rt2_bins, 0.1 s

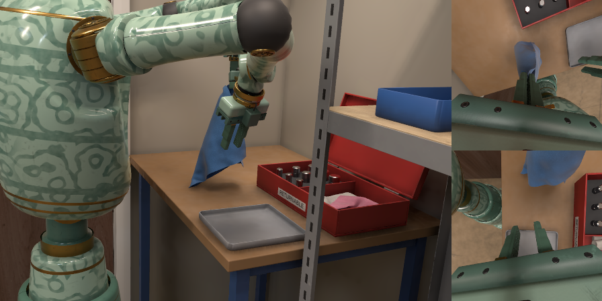R 367 -146 176, -6 41 -91, 97 22 3, 28. L 440 16 294, 0 0 -100, -54 -84 0, 3. Base. Camera -117 -1176 449, 40 88 -25, 91 -40 5

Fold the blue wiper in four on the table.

0 130 133 127 141 129 123 191 128 130 132 128 127 135 243 128 128 128
